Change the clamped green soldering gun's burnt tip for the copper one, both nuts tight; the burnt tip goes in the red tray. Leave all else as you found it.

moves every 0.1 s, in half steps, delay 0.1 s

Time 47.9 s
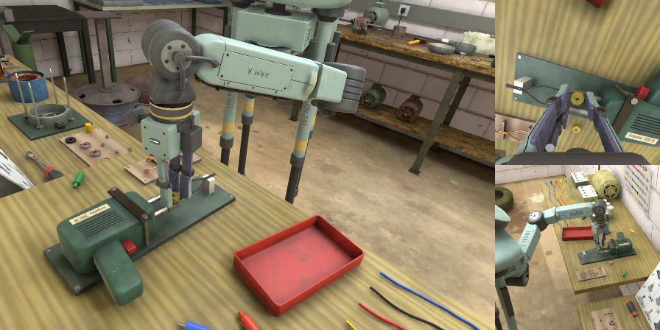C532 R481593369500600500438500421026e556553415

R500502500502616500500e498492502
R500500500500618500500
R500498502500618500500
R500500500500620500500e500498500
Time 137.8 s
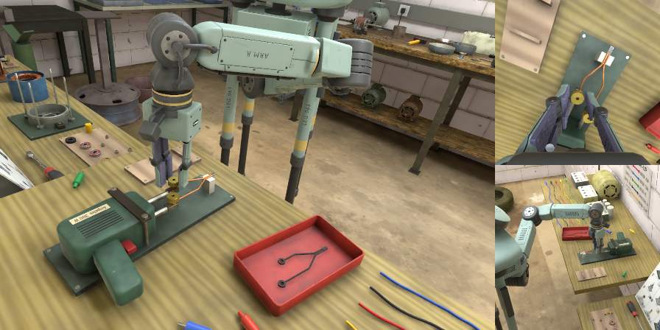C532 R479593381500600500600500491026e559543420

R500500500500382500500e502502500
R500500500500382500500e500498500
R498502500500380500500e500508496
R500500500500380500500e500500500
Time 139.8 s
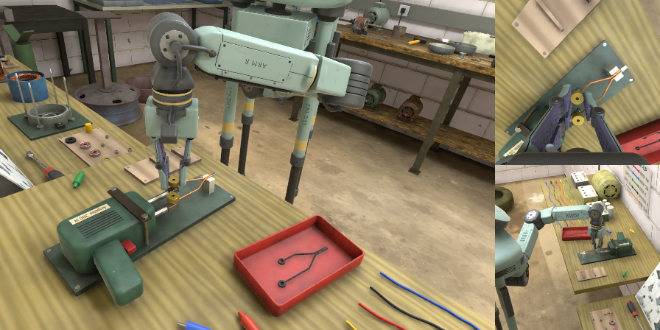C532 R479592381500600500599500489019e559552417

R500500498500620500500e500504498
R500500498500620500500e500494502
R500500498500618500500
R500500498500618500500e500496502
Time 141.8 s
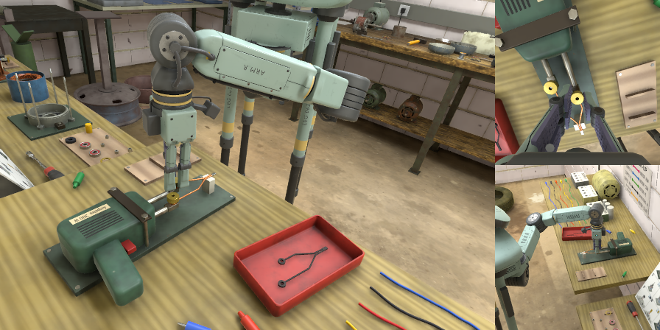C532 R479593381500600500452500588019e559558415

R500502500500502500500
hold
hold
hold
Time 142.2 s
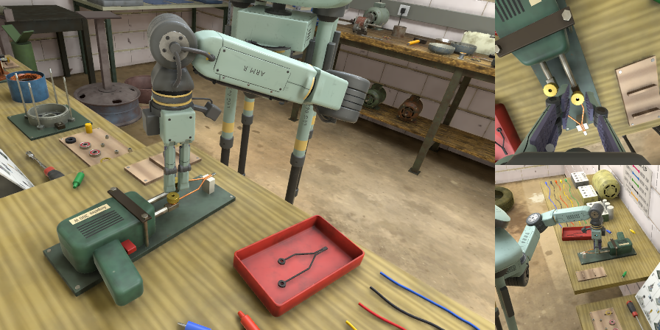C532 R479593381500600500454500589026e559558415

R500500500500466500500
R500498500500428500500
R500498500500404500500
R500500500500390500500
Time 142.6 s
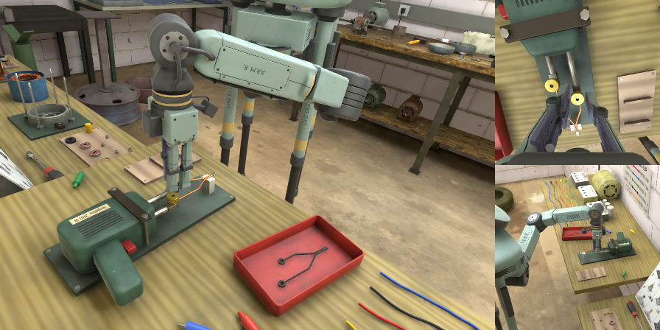C532 R479593381500600500426500568026e559555416

R500500500500382500500
R500500500500382500500e503466514
R500500500500380500500
R500500500500382502500
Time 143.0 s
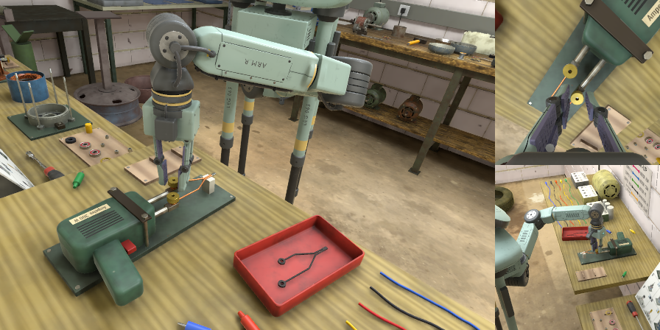C532 R479593381501600500401501487026e559548419

R500500498500380502500
R500500500500384500500
R500498500500382500500e500490504
R502500500500384500500e502502500
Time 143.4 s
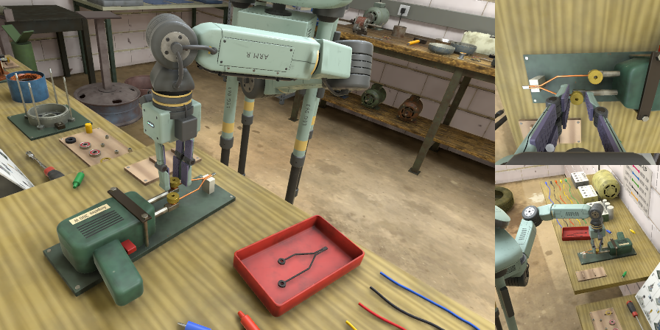C532 R479593381500600500449500414026e559543421

R502502500500384500500e502506498
R500500500500382500500
R500498500500382500500e502502500
R502498500500380500500
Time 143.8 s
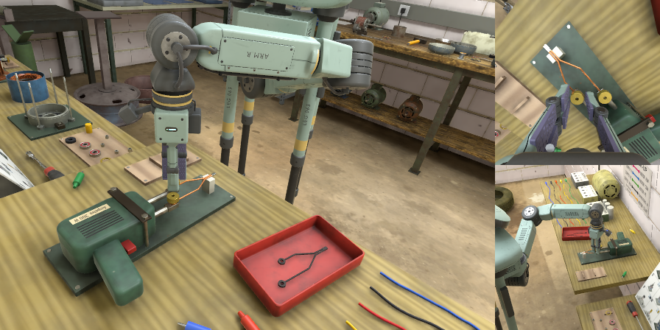C532 R479593381500600500535500406026e559543421

R500502500500382500500e502508498
R500500500500380500500e500504498
R500500500500382500500e500508496
R500500500500382500500
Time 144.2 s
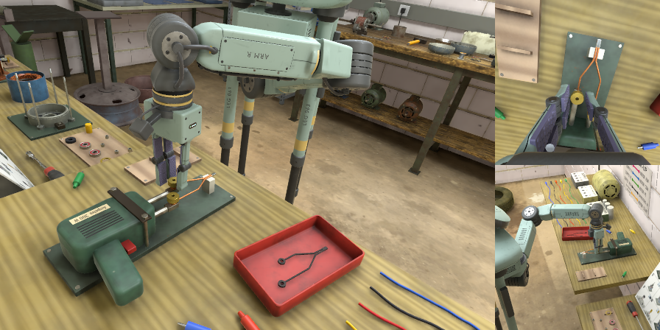C532 R479593381500600500595500468026e560544420

R500500500500382500500e500502500
R500500500500382500500e502502500
R500500500500382500500e500506496
R500500502500382500500e500500500
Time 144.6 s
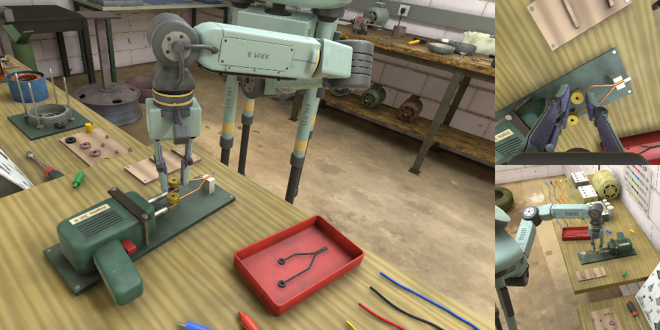C532 R479593381500600500584500555026e560544420

R498500502500384500500
R500500500500384500500e498492502
R500500500500396500500e500502498
R500502500500416500486
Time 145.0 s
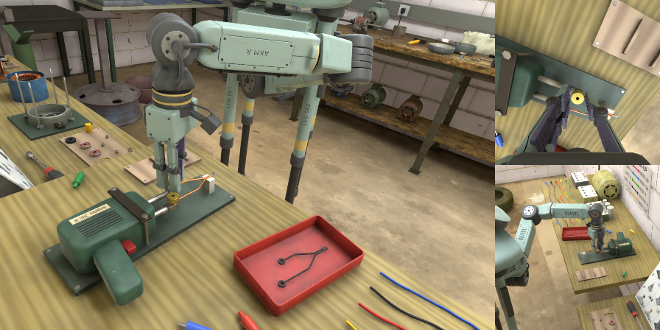C532 R479593381500600500513500599026e560542421

R500500500500446500500
hold
R500500500500526500500
R500500500500568500500
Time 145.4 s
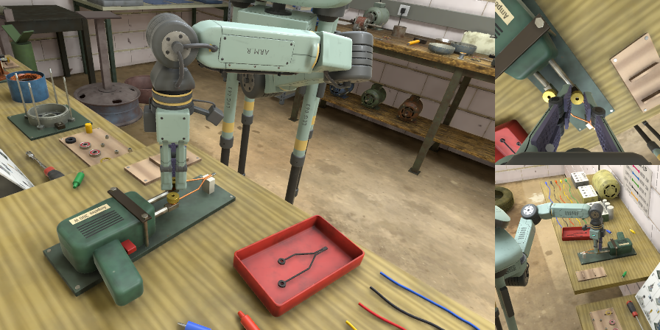C532 R479593381500600500483500599020e559541422

R500500500500594500500
R500500500500610500500e503540484
R500500498500618500500
R502500498500616500500
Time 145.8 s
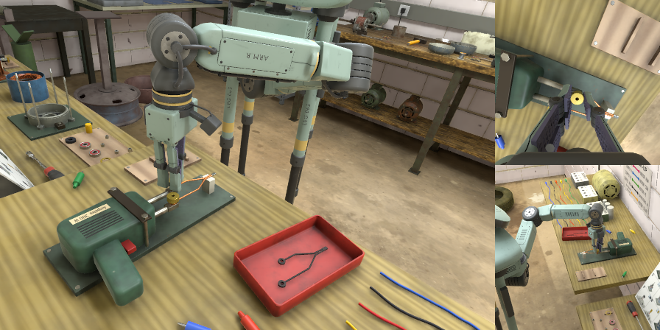C532 R479593381500600500554500584019e560549418

R502500498500616500500
R500500498500618500500
R500500498500618500500e500502500
R500500498500620500500
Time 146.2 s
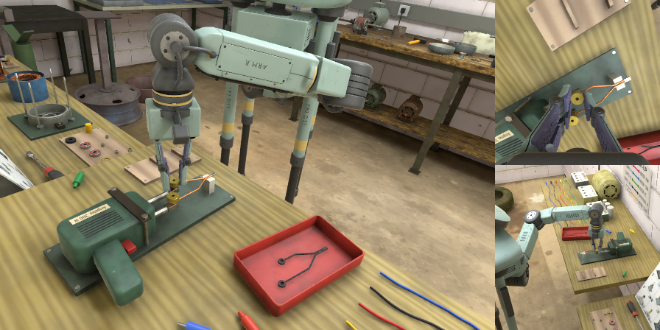C532 R479593381500600500599500511019e559552417

R500500498500618500500e500494502
R500500498500620500500e500494502
R500500498500618500500
R500500498500620500500e500498500
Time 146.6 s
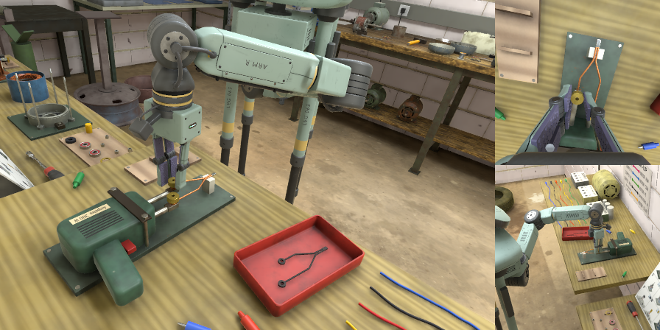C532 R479593381500600500571500429019e559553417

R500500498500618500500
R500500498500618500500e500502500
R500500498500620500500e500492504
R500500500500618500500
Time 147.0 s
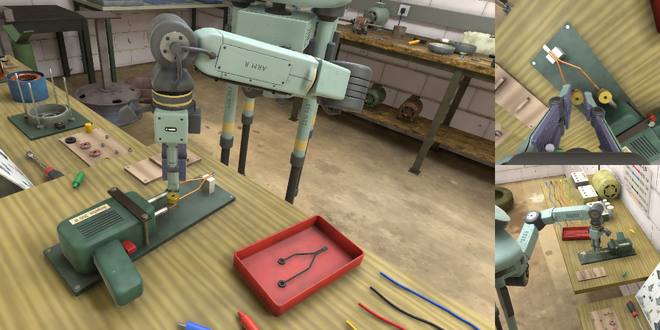C532 R479593381500600500489500401019e559552417

R500500500500616500500e502496502
R500500500500618500500e500492502
R500500500500618500500
R500500500500618500500e500500500
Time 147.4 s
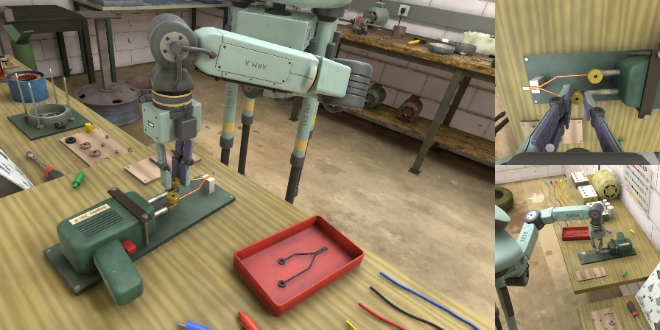C532 R479593381500600500416500445019e559553417

R500500500500620500500e500494502
R500500500500618500500e500500500
R500500500500620500500e502498502
R500500500500616500500
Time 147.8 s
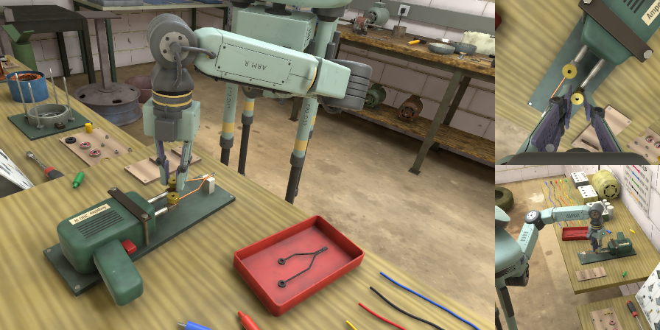C532 R479593381500600500405500531019e559552417

R500500500500606500500
R500500500500588500500
R500500500500556500500
R500500498500524500510
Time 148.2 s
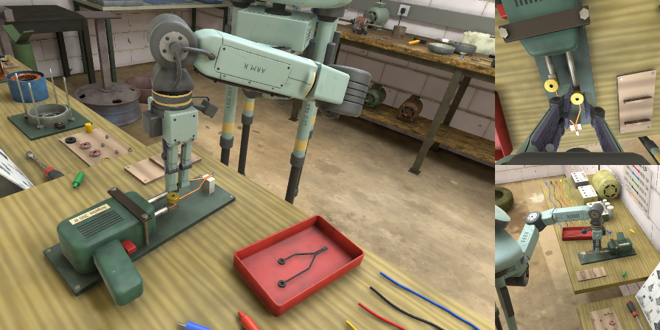C532 R479593381500600500449500586019e559556416

R500500498500508500507
R500500500500502500500
hold
hold
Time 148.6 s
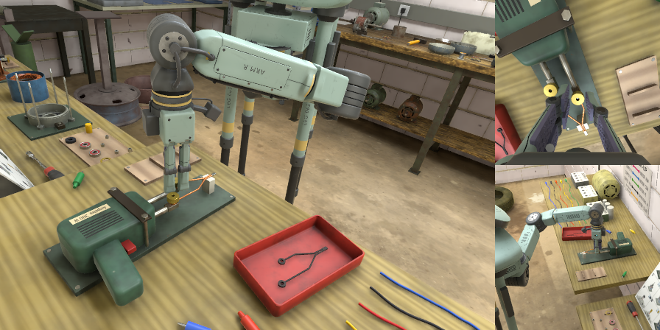C532 R479593381500600500455500589026e559556415

hold
R502500500500464500500e504486506
R502500500500428500500
R500500500500404500500
R498502500500390500500
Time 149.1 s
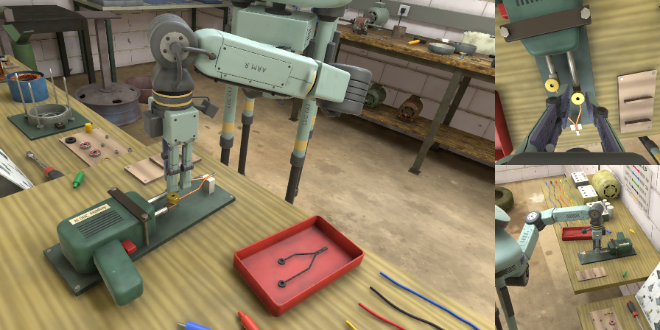C532 R479593381500600500427500568026e559553417

R500500500500384500500
R500500500500382500500
R500498500500382500500
R500500498500384500500e501462518
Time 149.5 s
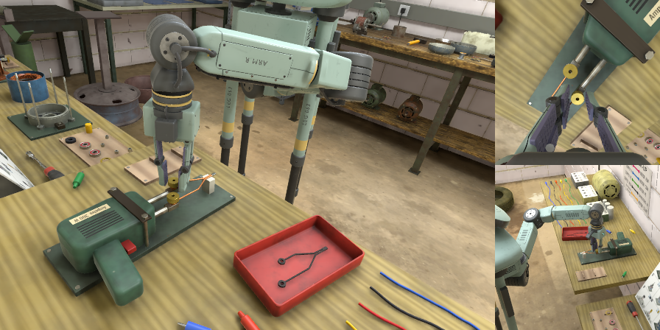C532 R479593381500600500401500486026e559546419

R500500500498384500500e503482510
R500498500498380500500
R500500500500382502500e502506498
R502500500500382502500e502506498
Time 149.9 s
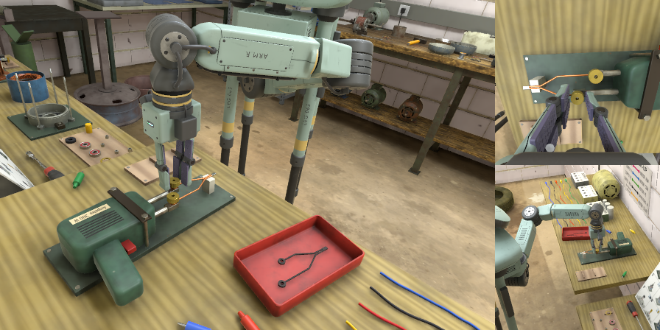C532 R479593381500600499448500414026e559543420

R502502500500380500500e500502500
R500500500500384500500e500500500
R500500500500384500500e500502498
R500500500500382500500e500502498
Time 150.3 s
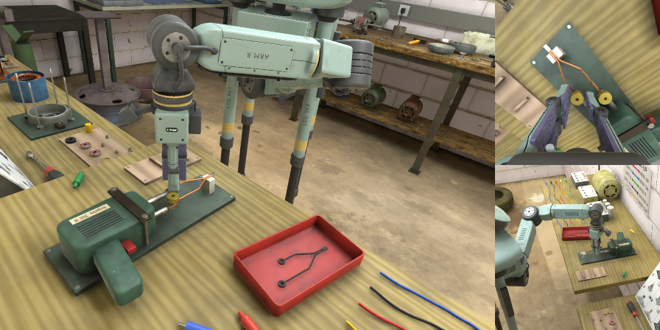C532 R479593381500600500534500406026e560544420

R500500500500382500500
R500500500500382500500e500500500
R502498500500380500500e502504500
R500500500500380500500e502510498
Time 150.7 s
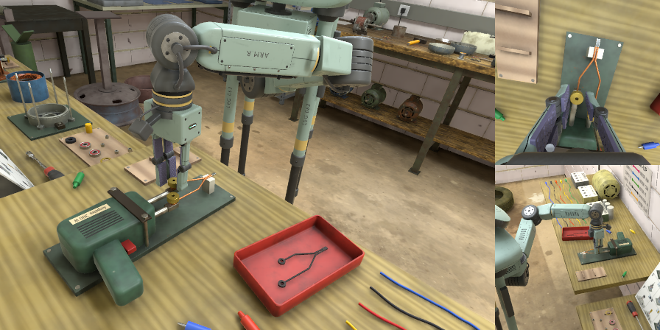C532 R479593381500600500594500467026e560543421

R500500500500380500500
R498500500500382500500e500500500
R500500500500382500500e502500500
R500502500500382500500e502508496
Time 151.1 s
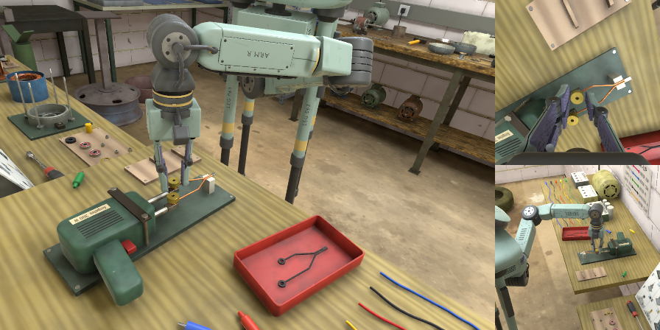C532 R479593381500600500584500554026e560543421

R500500500500384500500e500500500
R500500502500384500500
R500500502500394500500
R500498500500414500486
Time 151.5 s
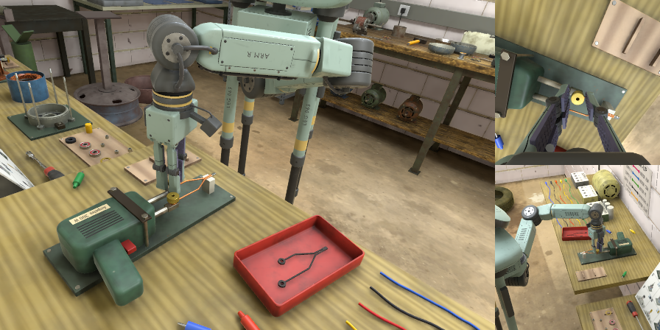C532 R479593381500600500513500599026e559540422

R500500500500444500500
hold
R500500500500526500500e503518492
R500500500500568500500
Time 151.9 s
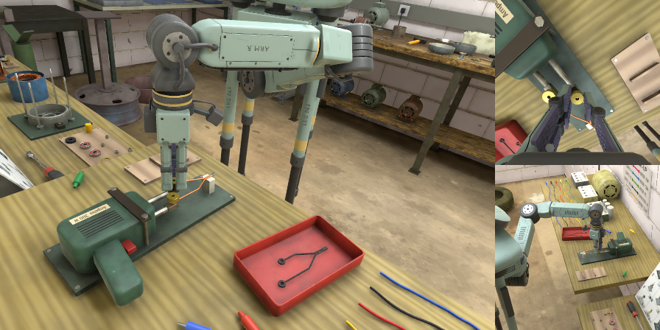C532 R479593381500600500483500599020e559539423

R500500500500596500500
R500500500500612500492
R500500500500616500500
R500500500500620500500
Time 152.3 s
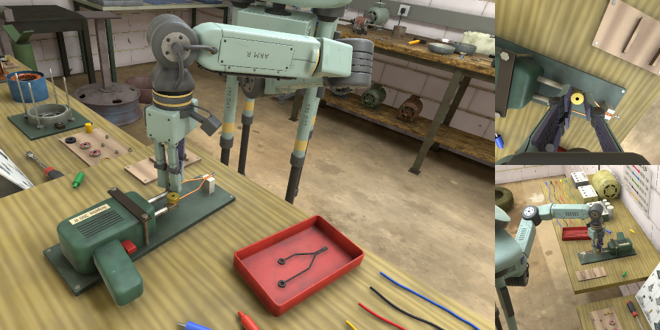C532 R479593381500600500554500584019e560546420

R500500500500616500500
R500500500500618500500
R502500500500620500500
R502500500500618500500e500510496
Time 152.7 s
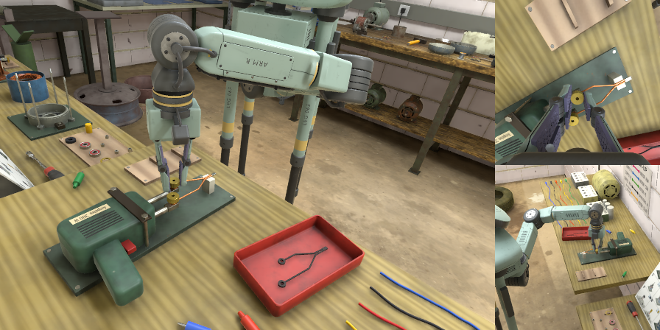C532 R479593381500600499599500511019e560552417

R500500500500618500500
R500500500500616498500e498504498
R500500500500618498500e500490504
R502500500500620500500
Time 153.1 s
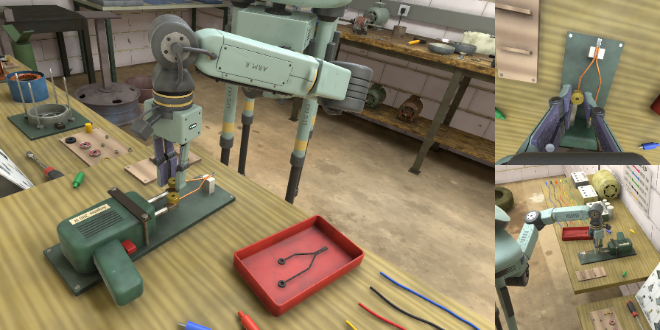C532 R479593381500600500571500430019e560552417

R502500500500620500500e500494502
R502500500500620498500e500494502
R502500500500618498500
R502500500500618498500e500500500
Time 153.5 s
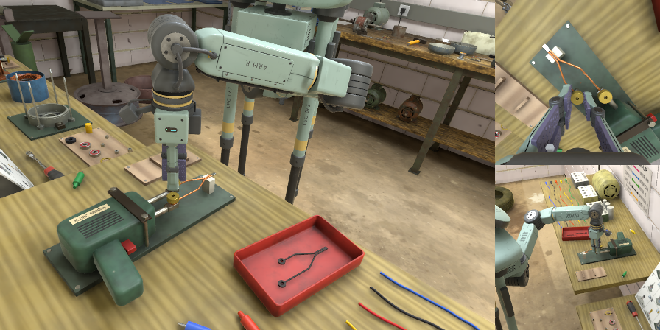C532 R479593381500600500490500401019e559553417

R502500500500620500500e500494502
R502500498500620500500e500500500
R502500498500618500500e500494502
R500500498500616500500
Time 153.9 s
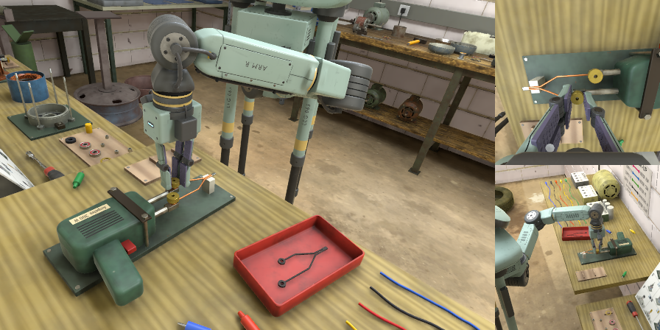C532 R479593381500600500416500446019e560552417

R500500498498618500500e500496502
R502500498498620500500e500494502
R502500498498618500500
R500500498500614500500
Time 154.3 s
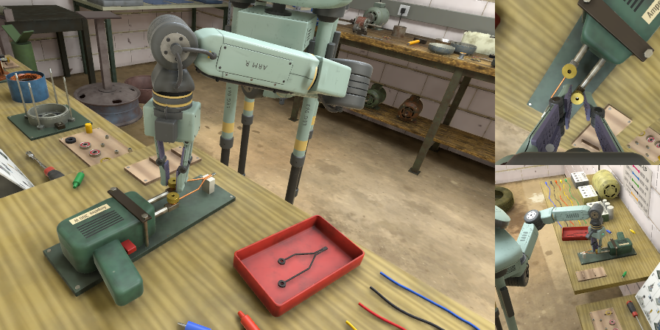C532 R479593381500600500405500531019e560553417

R500500498500606500500
R500500498498586500500
R500500498498554500500
R500500498498526500510
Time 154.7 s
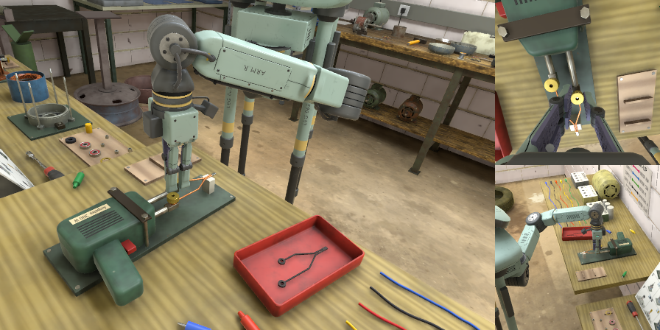C532 R479593381500600500449500586019e559558415

R500500498498508500507
hold
R500500500500500500500
hold
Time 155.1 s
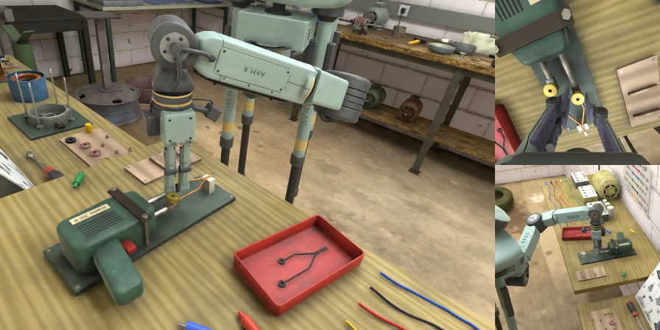C532 R479593381500600500455500589026e559558415

hold
R500502500500464500500
R500500500500426500500
R500500500500402500500
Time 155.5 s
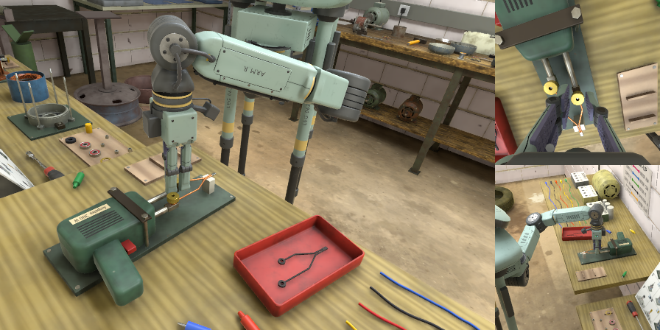C532 R479593381500600500433500574026e559556416

R500500500500390500500
R500500500500384500500
R500500500500382500500e503466514
R500500500500382502500
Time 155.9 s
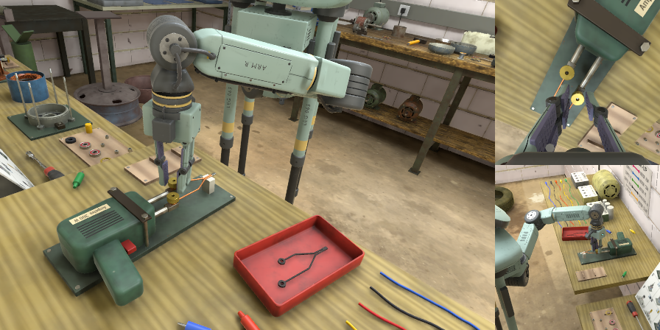C532 R479594381500600500400500497026e559550418

R500498500500382502500
R500500500500382500500
R500500500500382500500e498482506
R500500500500380500500e500492502
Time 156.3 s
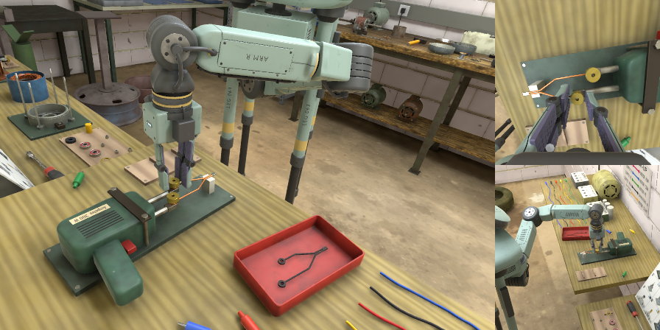C532 R479593381500600500439500421026e560544420

R500500500500382500500e500494502
R500500500500382500500e500500500
R500500500500384500500
R502500500500382500500e502502500
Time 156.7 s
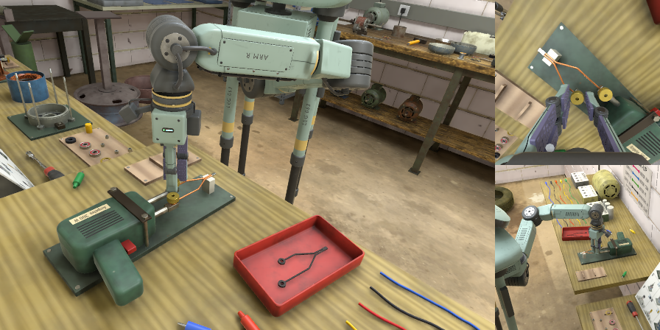C532 R479593381500600500523500403026e559543421

R502498500500380500500e502502500
R500500500500384500500e502508498
R500500500498384500500
R500500500500384500500e500502500
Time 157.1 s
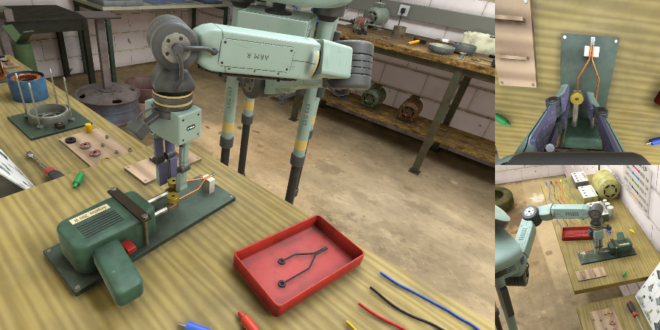C532 R479593381500600500591500458026e560543421

R500500500500384500500e500504498
R500502500500380500500e500508496
R500500502500382500500e500500500
R500500502500380500500e500498502
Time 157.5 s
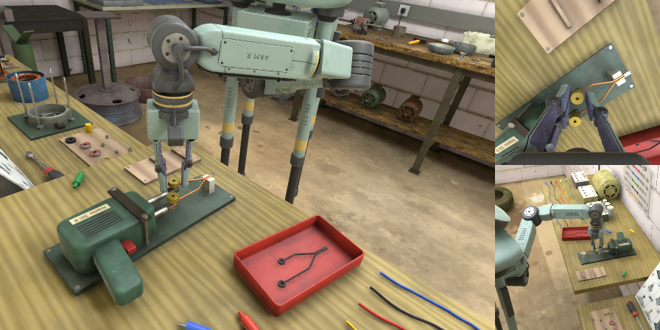C532 R479593381500600500590500544026e560544420

R500500500500382500500e500498500
R500500500500384500500
R500500500500384500500e500496502
R500498500500396500500e500502500
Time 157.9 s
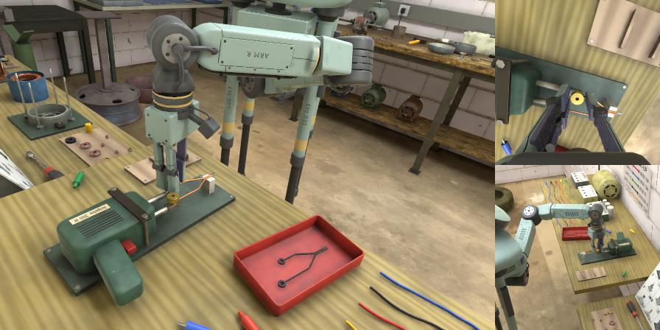C532 R479593381500600500523500597026e560542421

R498500500500414500486
R500500500500446500500
R500500500500482500483
R500500500500528500500
